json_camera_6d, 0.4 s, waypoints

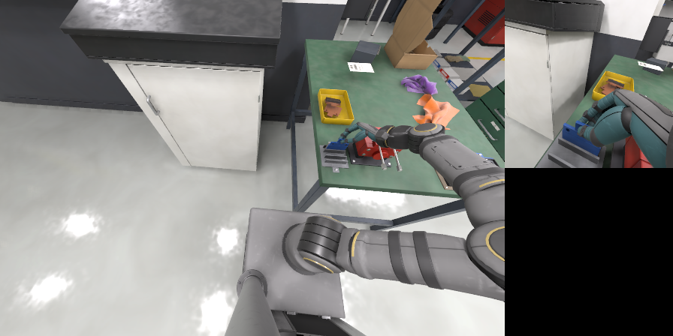R 327 -102 608, -57 36 74, 8 -87 49, 0, tips 12 34 103, 18 45 105, 4 45 105. Base. Camera 563, 0 -49 -87
{"arm": {"position": [0.327, -0.102, 0.608], "rotation": [-0.816, -0.343, -0.466, 0.084, -0.867, 0.491], "gripper": 0.000, "thumb": [0.012, 0.034, 0.103], "index": [0.018, 0.045, 0.105], "middle": [0.004, 0.045, 0.105]}, "base": [0.000, 0.000, 0.000]}

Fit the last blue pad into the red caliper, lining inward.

{"arm": {"position": [0.334, -0.127, 0.561], "rotation": [-0.816, -0.343, -0.466, 0.085, -0.867, 0.491], "gripper": 0.000, "thumb": [0.018, 0.066, 0.083], "index": [0.016, 0.028, 0.095], "middle": [0.003, 0.027, 0.094]}, "base": [0.000, 0.000, 0.000]}
